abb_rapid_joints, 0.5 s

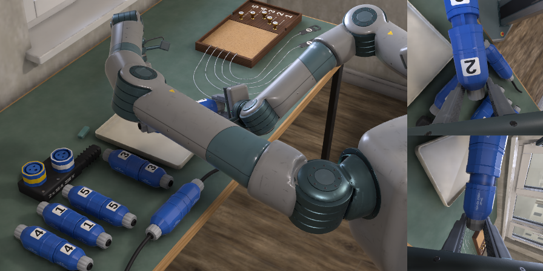R joints 98 -11 -110 99 -143 94 28, 657 177 164, 88 -1 -47, 47 0 88, 34. L joints 100 35 -109 56 114 -110 110, 647 379 161, -47 0 -88, -88 0 47, 46. Torso joints 612. Camera -668 791 1229, 72 -31 -63, -39 -92 0
T_ROB_R: MoveAbsJ [97.8,-10.5,-110.1,98.7,-143.2,94.1,27.6], vmax, fine, tool0;
T_ROB_R: g_MoveTo 33.7;
T_ROB_L: MoveAbsJ [100.3,34.5,-109.3,56.1,113.7,-110.1,110.2], vmax, fine, tool0;
T_ROB_L: g_MoveTo 46.0;
Set_torso [611.9];

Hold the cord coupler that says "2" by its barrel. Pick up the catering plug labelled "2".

T_ROB_R: MoveAbsJ [97.4,-12.8,-109.5,95.5,-142.9,93.7,27.1], vmax, fine, tool0;
T_ROB_R: g_MoveTo 23.8;
T_ROB_L: MoveAbsJ [100.1,33.6,-108.6,57.4,114.4,-109.8,112.7], vmax, fine, tool0;
T_ROB_L: g_MoveTo 36.1;
